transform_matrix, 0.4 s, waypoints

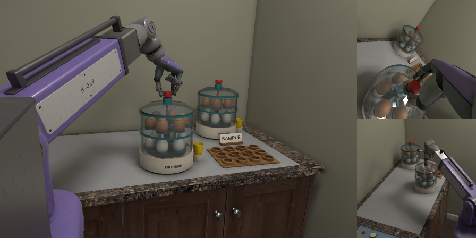R 518 -409 272, -1 0 -100, 36 -93 -1, 35, tips 15 21 121, 24 72 123, 6 71 122, -7 29 65, -17 31 56. Base. Camera -388 -168 440, 92 -29 -27, -29 -96 3
matrix: 0.932 0.362 -0.011 0.518 0.362 -0.932 0.004 -0.409 -0.009 -0.008 -1.000 0.272; gripper: 0.035; thumb: 0.015 0.021 0.121; index: 0.024 0.072 0.123; middle: 0.006 0.071 0.122; ring: -0.007 0.029 0.065; little: -0.017 0.031 0.056
base: 0.000 0.000 0.000

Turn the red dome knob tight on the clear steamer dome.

matrix: 0.240 0.971 -0.004 0.519 0.971 -0.240 0.003 -0.407 0.002 -0.004 -1.000 0.273; gripper: 0.036; thumb: 0.015 0.022 0.121; index: 0.024 0.073 0.123; middle: 0.006 0.072 0.122; ring: -0.008 0.029 0.069; little: -0.017 0.031 0.062
